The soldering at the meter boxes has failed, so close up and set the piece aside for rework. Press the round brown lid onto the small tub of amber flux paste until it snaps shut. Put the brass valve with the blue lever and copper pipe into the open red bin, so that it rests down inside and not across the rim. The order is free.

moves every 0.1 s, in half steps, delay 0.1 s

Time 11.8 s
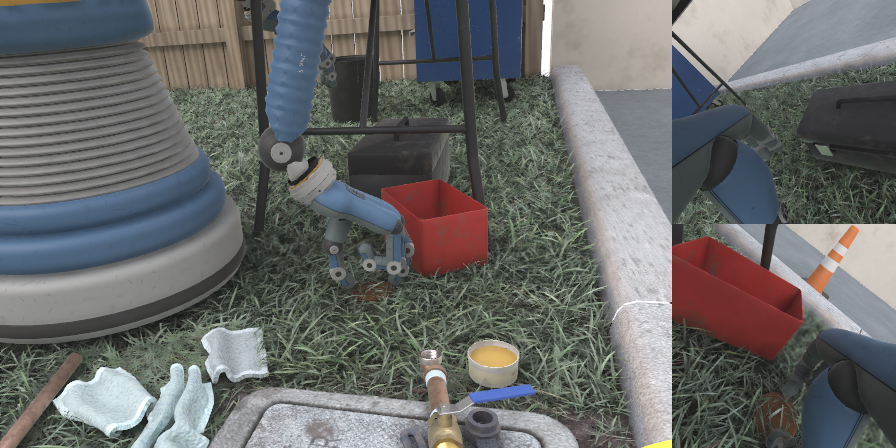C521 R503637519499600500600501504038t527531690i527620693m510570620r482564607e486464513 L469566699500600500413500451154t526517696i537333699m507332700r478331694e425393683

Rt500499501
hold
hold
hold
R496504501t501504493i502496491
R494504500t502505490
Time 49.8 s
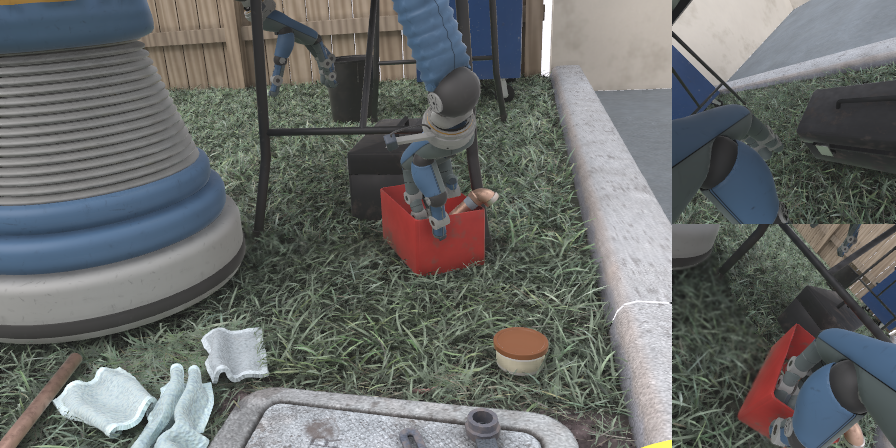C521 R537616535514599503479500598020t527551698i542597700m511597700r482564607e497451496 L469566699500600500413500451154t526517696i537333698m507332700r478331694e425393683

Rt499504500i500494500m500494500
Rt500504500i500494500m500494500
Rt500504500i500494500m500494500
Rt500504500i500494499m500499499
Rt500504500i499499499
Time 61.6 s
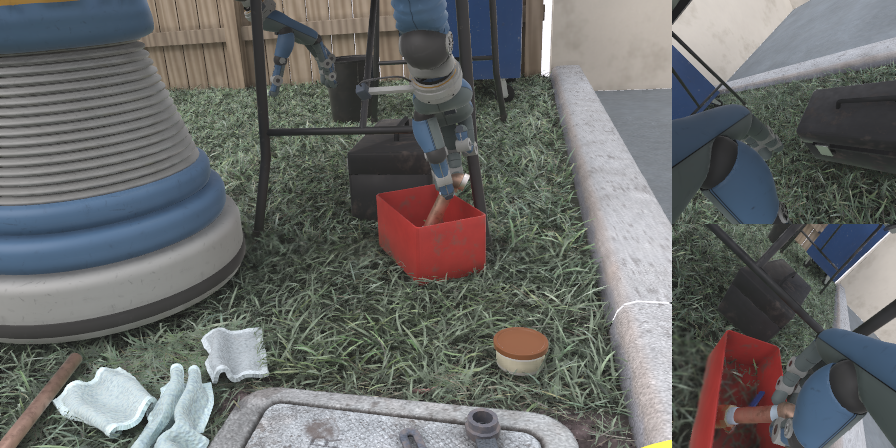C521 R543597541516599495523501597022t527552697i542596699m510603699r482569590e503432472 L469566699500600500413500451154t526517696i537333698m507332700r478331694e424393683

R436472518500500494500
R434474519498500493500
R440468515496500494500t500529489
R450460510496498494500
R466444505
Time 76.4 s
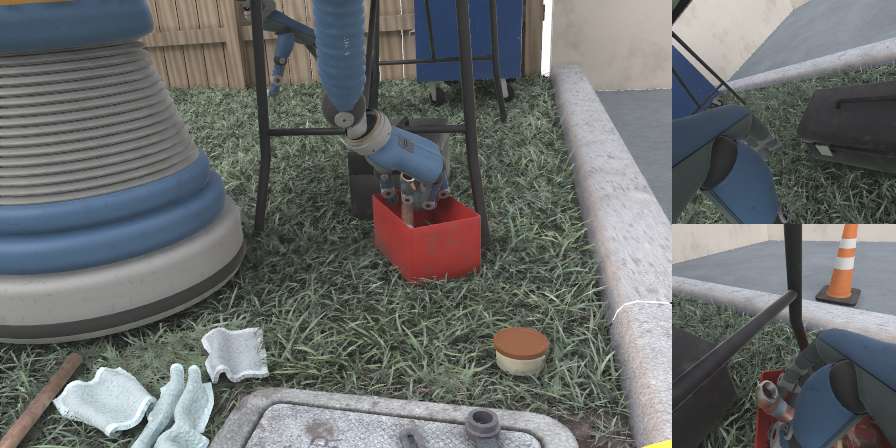C521 R527614572492585552599511496031t526547698i542604700m511602700r482565607e489461485 L469566699500600500413500451154t526517696i537333698m507332700r478331694e425393683

Rt500504500i500502500m500500499
Rt500505500
Rt500505498i500496499m500496498r500500499
Rt502516495i499489497m499488496r500501496
Rt503527490i498483495m499481493r500500495
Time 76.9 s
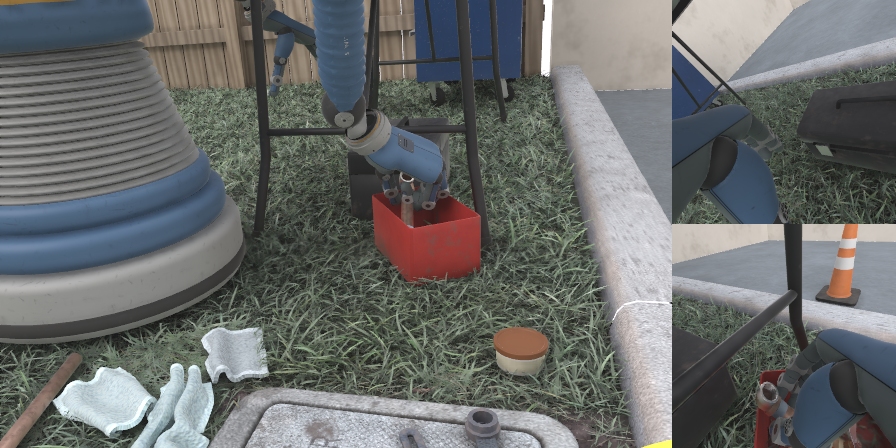C521 R527614572492585552599511496025t526551698i542604700m511601699r482565606e489461485 L469566699500600500413500451154t526517696i537333698m507332700r478331694e425393683

Rt504532489i498483495m499481493r500500495
Rr500500495
Rr500500495
Ri498486496m498483493r500501495
Rr500501496
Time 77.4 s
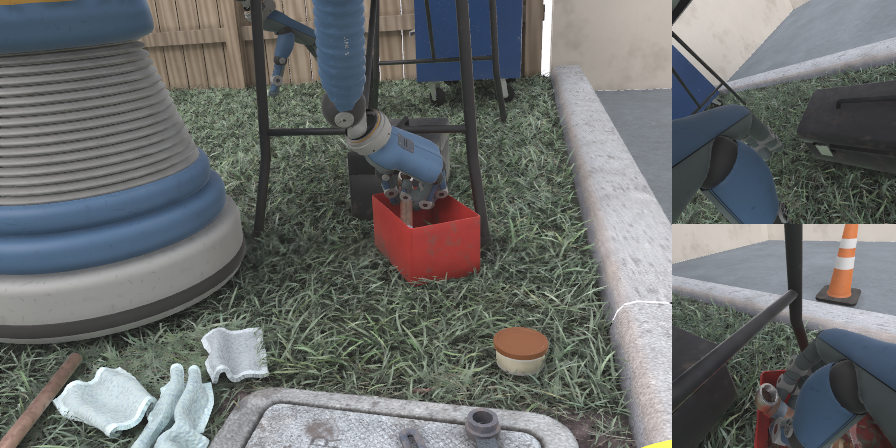C521 R527614572492585552599511496022t527552697i542600699m512598699r482565598e490461485 L469566699500600500413500451154t526517696i537333698m507332700r478331694e425393683

Rt504532488r500501496
Rr500501496
hold
R498494499501502498500i498485495r500502497
R498490499499504496500
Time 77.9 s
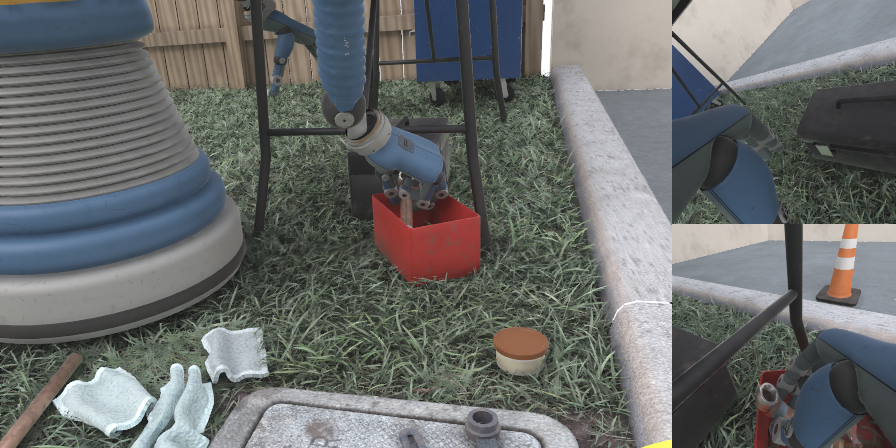C521 R527614572492585552599511496022t526552697i542601699m511598699r482567592e489461485 L469566699500600500413500451154t526517696i537333698m507332700r478331694e425393683

R497488501498504493500
R497486501496504492500
R497486501494504492500e496504505
R498486499494504492500e498504506
R496484499494506492500
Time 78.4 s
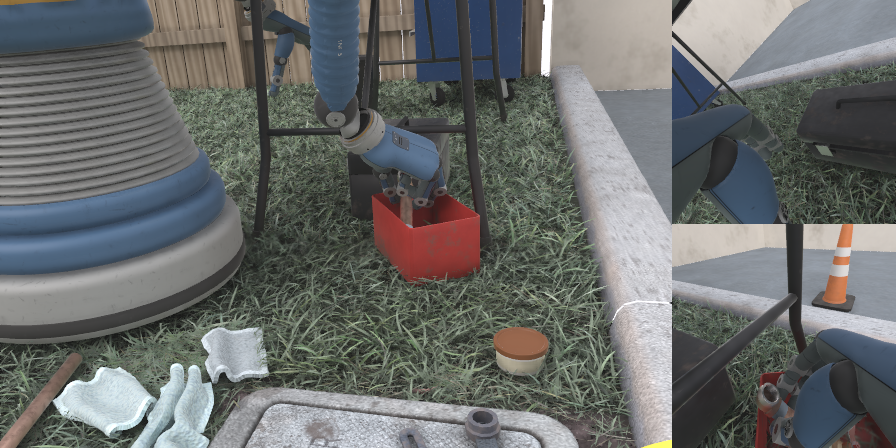C521 R527613572498586551600507494022t526552697i542600699m511598700r482568590e489461486 L469566699500600500413500451154t526517696i537333698m507332700r478331694e425393683

R496484499495506490500
hold
hold
hold
R498488499
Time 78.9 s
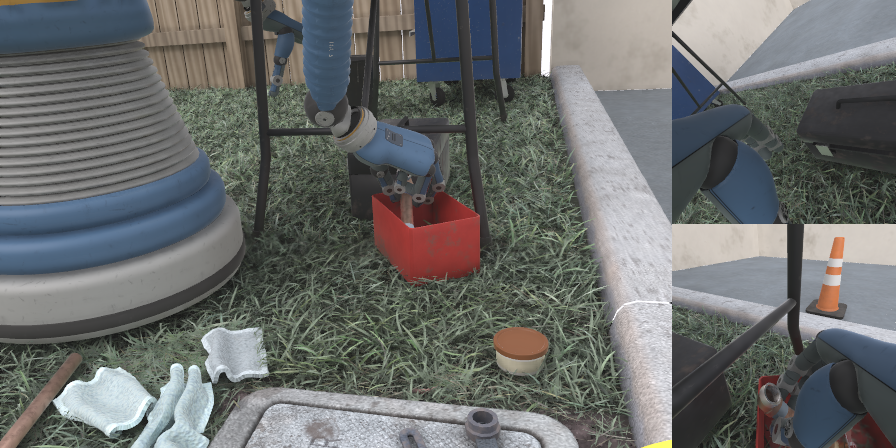C521 R527611572503587549600502490022t526552697i541600699m511599700r482568590e489462486 L469566699500600500413500451154t526517696i537333698m507332700r478331694e425393683

hold
hold
hold
R504494495494500500500
R505494493491500501500
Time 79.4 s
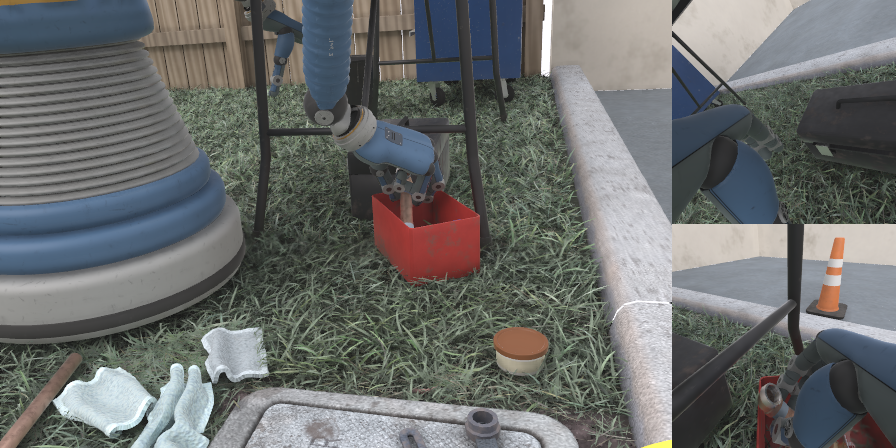C521 R527611572503587549600502491021t526552697i541600699m511599700r482568590e489461486 L469566699500600500413500451154t526517696i537333698m507332700r478331694e425393683

R506496489489500500500
R504496489489498502500
R504496489489498502500
R506496489489498502500
R506496489489500502500
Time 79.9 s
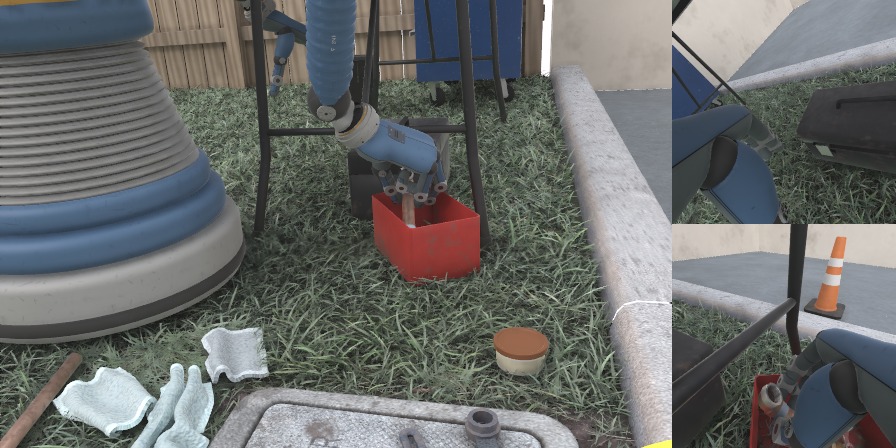C521 R528611570502590544600502491021t526552697i541600699m511599700r482568590e491459487 L469566699500600500413500451154t526517696i537333698m507332700r478331694e425393683

R506496489
R503496491493500502500
hold
hold
Rt503531489i498487496m499481491r499501500
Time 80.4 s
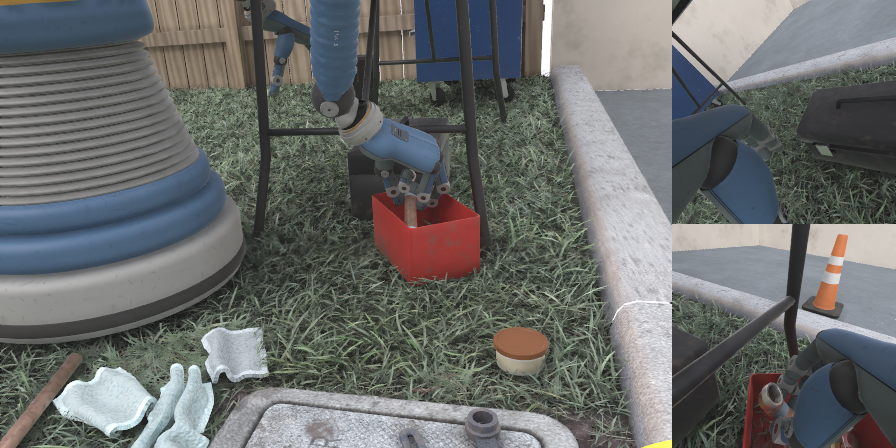C521 R528612568500592540600503491021t527552697i541600699m511599700r482568590e492458488 L469566699500600500413500451154t526517696i537333698m507332700r478331694e425393683

hold
hold
R499494497494500498500
R500498494492500499500
R501500492490500499500
R503500491489500500500
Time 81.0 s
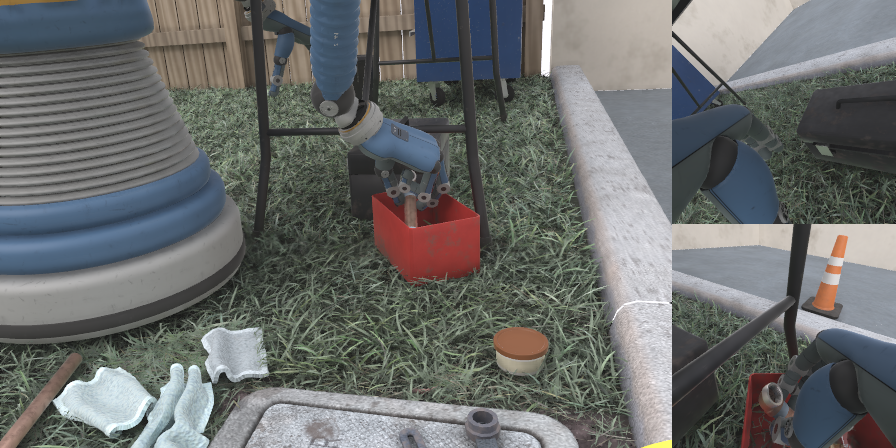C521 R528612568501592539600503491021t527552697i541600699m511599700r481569590e492457489 L469566699500600500413500451154t526517696i537333698m507332700r478331694e425393683

R504500489489500500500
R504500489489500500500
R502500488489500500500
R501500490489500500500
R501500490488500498500
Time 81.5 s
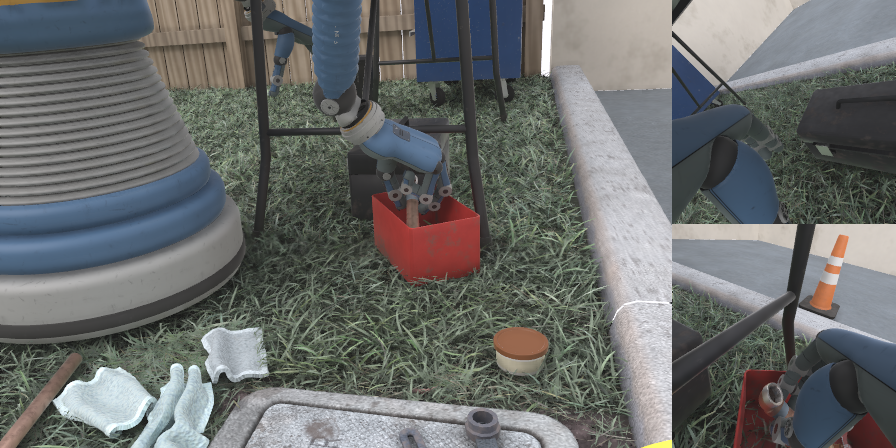C521 R529614566500594533600503491021t527552697i541600699m511599700r481569590e493457492 L469566699500600500413500451154t526517696i537333698m507332700r478331694e425393683

R503500491488500498500
R503500491488500498500
R503500491489500500500
hold
Rt502531489
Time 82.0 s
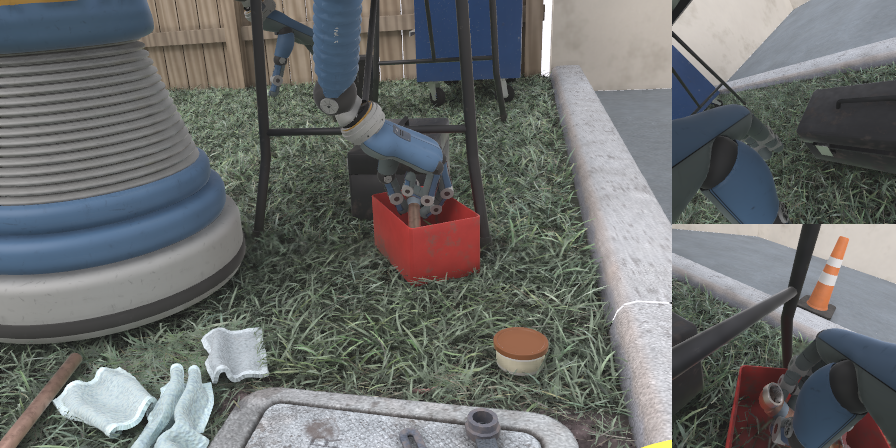C521 R530615563501596527600502490021t527552697i541600699m511599700r481569590e493456495 L469566699500600500413500451154t526517696i537333698m507332700r478331694e425393683

hold
hold
R498496499t501523492i499491497m499485493
Rt500508498i500497499m500495498
Rt500499500i500501500m500501500
Rt500498500i500502500m500502500
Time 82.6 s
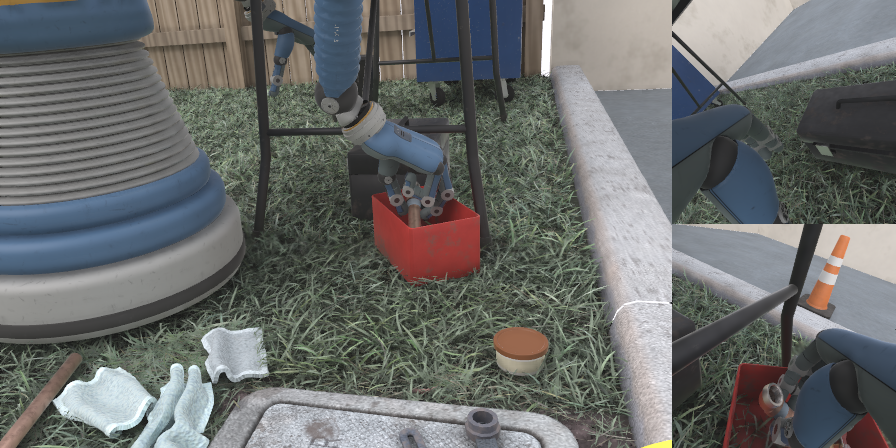C521 R530616563500597526600502490023t527551697i541600699m511599700r481569590e493456495 L469566699500600500413500451154t526517696i537333698m507332700r478331694e425393683

Rt500497500i500503500m500503500
R500496500500500500500t500497500i500504500m500504500
R498498499t500494500i500505500m500507499r501497507
Rt500495500i501503500r500498508
Ri501501501r500498508
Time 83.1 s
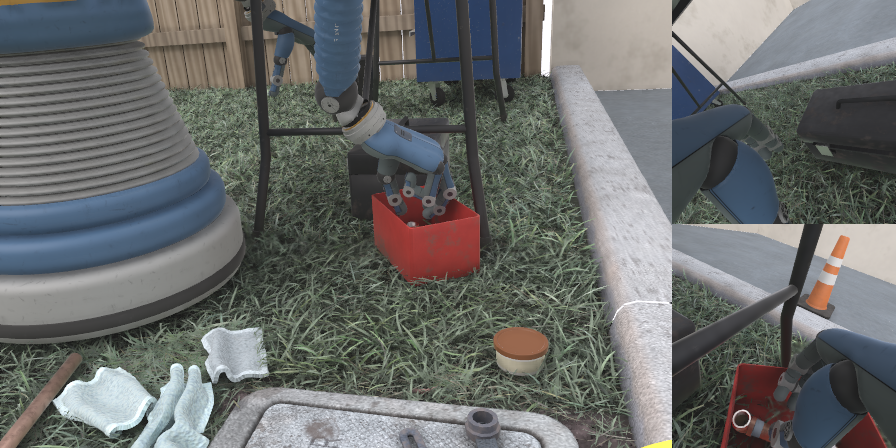C521 R530616563500597525600502490034t526546697i541606699m511606700r481567594e493456496 L469566699500600500413500451154t526517696i537333698m507332700r478331694e425393683

Rt500498501m500501500r500499508
Ri500500501r501498507
Rr501498506
Rm500499500
Rr500500502
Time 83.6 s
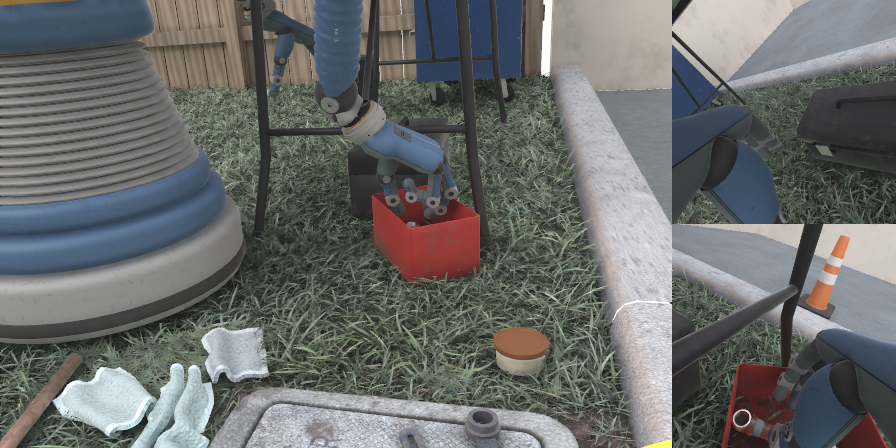C521 R530616563500597525600502490039t526543698i542606700m511608699r482564605e493456495 L469566699500600500413500451154t526517696i537333698m507332700r478331694e425393683

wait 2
R496470499t500492500i500508500m500508500
R495444496t500484500i500516500m500516500
R493420495t500480500i500520500m500520500e531448466
R490410492500500500500
R483404483
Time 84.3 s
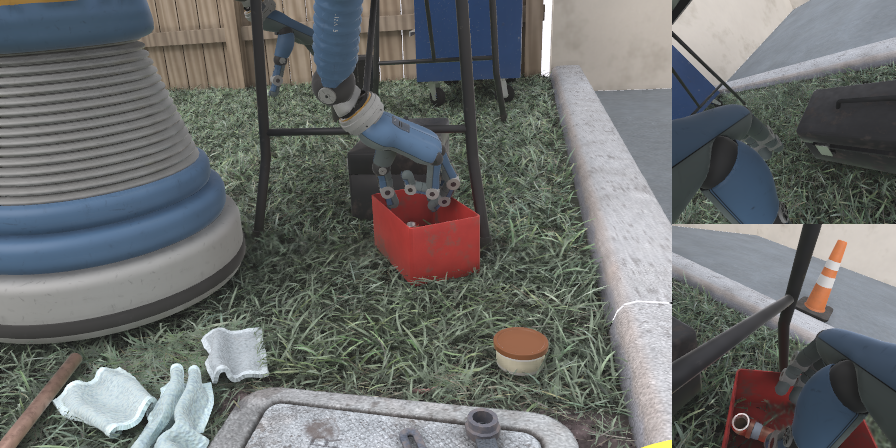C521 R529608562501597525599501490072t526526698i542624700m511624699r482565607e498449491 L469566699500600500413500451154t526517696i537333698m507332700r478331694e425393683

R473402469
R454408444
R437420421e511446407
R422430401e501454394
R417434393e492460389
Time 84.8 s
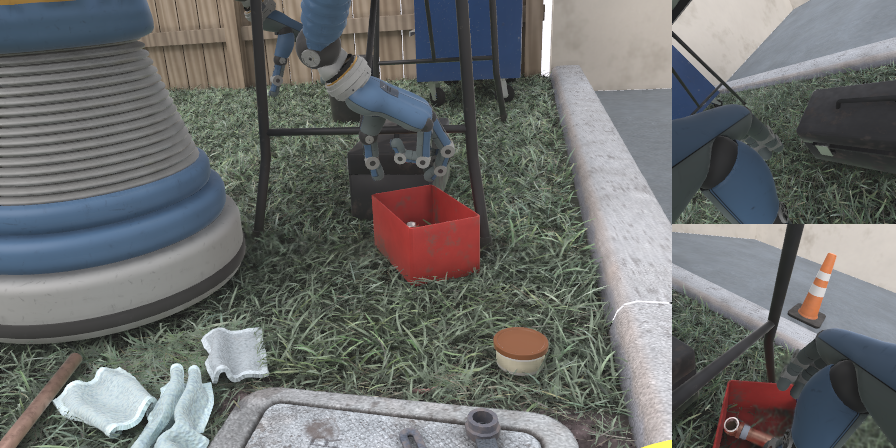C521 R523592555502597525599501490080t526522698i542628700m511628699r482565607e502439480 L469566699500600500413500451154t526517696i537333698m507332700r478331694e424393683

R414438389e486460389
R416442394e482462394
R428450409
R444460430
R465474456
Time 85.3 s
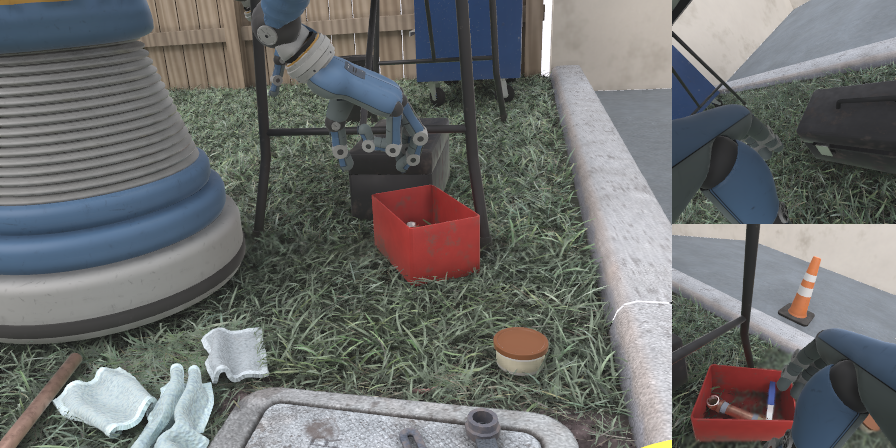C521 R508580535502597525600501490080t526522698i542628700m511628699r482565607e499431459 L469566699500600500413500451154t526517696i537333698m507332700r478331694e424393683

hold
hold
hold
hold
hold
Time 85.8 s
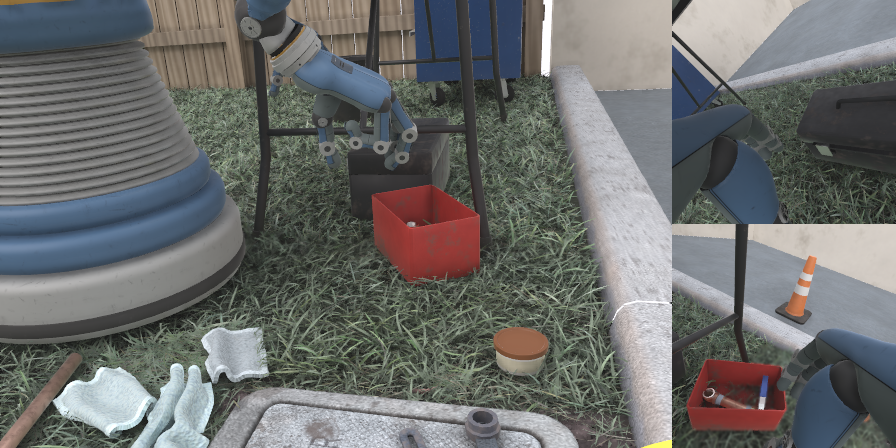C521 R503577529501597526600502490080t526522698i541628700m511628699r482565607e498429453 L469566699500600500413500451154t526517696i537333698m507332700r478331694e424393683

hold
hold
R498498499
hold
hold
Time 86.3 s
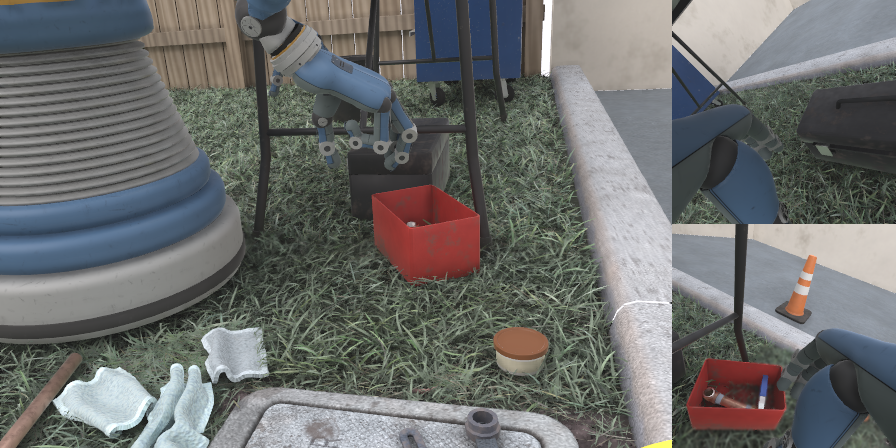C521 R503577529501597526600502490080t526522698i541628700m511628699r482565607e498429453 L469566699500600500413500451154t526517696i537333698m507332700r478331694e425393683

hold
hold
hold
hold
hold
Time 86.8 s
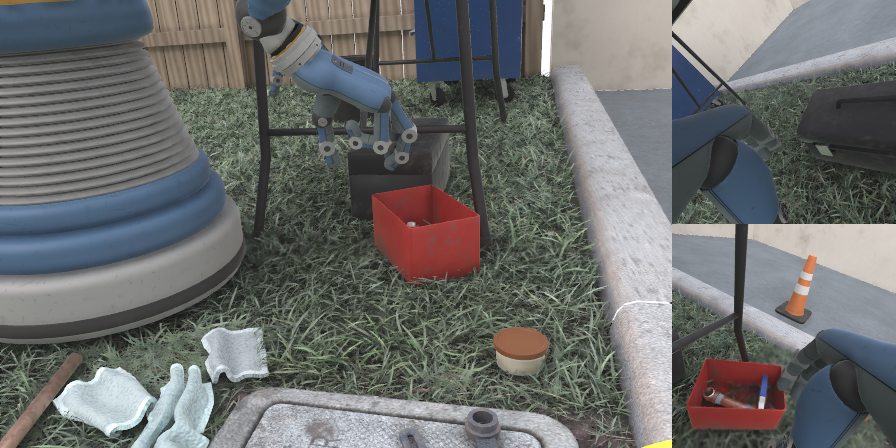C521 R503577529501597526600502490080t526522698i541628700m511628699r482565607e498429453 L469566699500600500413500451154t526517696i537333698m507332700r478331694e425393683

done
